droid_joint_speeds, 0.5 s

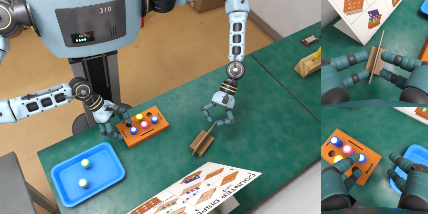R joints 45 41 -100 133 5 -64 152, 307 10 106, 44 45 -77, 70 -71 -2, 54, tips 19 -35 131, 19 35 131, -19 35 131, -19 -35 131. L joints 84 95 -123 110 -39 21 -173, 421 340 128, 53 -53 -67, -71 -70 0, 18, tips 18 17 109, 19 -17 109, -19 -17 109, -19 17 109. Torso joints 767. Base. Camera 749 -89 974, -47 27 -84, 37 92 9

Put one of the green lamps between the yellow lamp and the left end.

[0.12, 0.55, 0.15, 0.09, 0.28, 0.13, 0.09, 0.51, 0.000, 0.000, 0.000, 0.000, 0.000, 0.000, 0.000, 0.000, 0.000, 0.000, 0.000, 0.000, 0.00, 0.00, -0.01, 0.00, 0.01, 0.00, -0.01, 0.84, 0.000, 0.000, 0.000, 0.000, 0.000, 0.000, 0.000, 0.000, 0.000, 0.000, 0.000, 0.000, 0.001, 0.000, 0.000, 0.000]
